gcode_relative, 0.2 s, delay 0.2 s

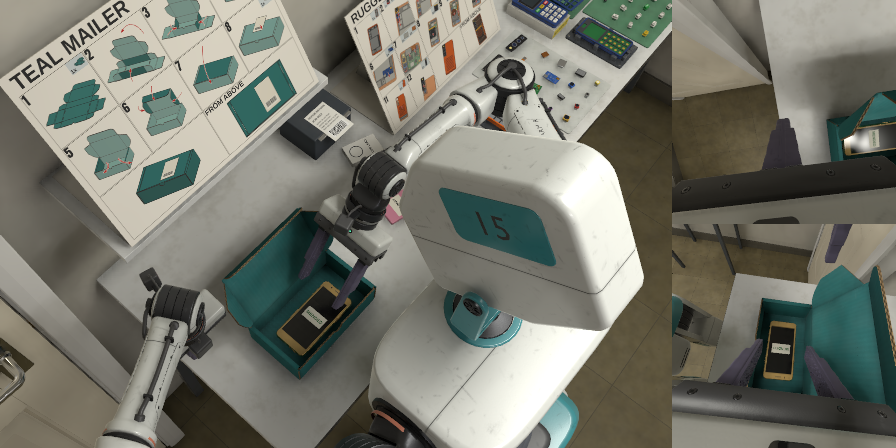R 344 21 938, 2 54 -84, 100 -1 2, 73. L 428 260 933, 14 0 -99, 1 -100 0, 0. Base. Camera -13 371 2100, 32 -35 -88, -74 -68 0

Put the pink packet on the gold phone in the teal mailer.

T1 G91 G1 X0.8 Y-21.4 Z38.0 A-1.9 B-0.5 C-1.2 S73.6
